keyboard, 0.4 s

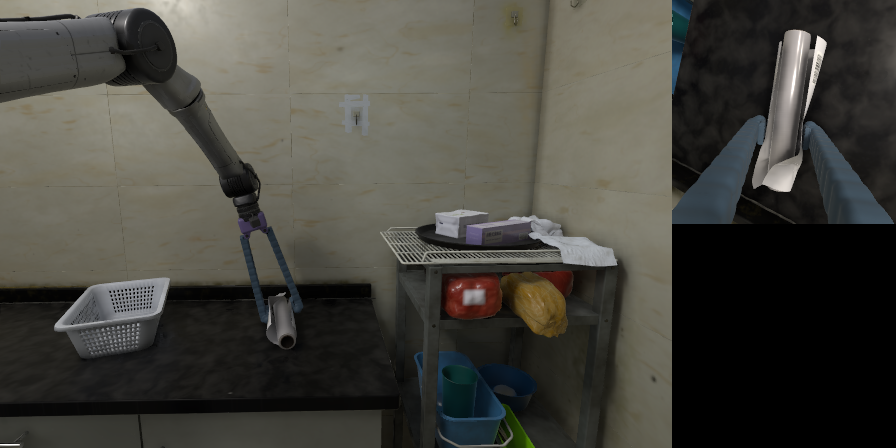R -172 449 1059, 25 97 6, -94 26 -22, 68. Camera 489, 0 17 99, 100 1 0

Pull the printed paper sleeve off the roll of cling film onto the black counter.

> a2 r1 w4 i1 j4 z16
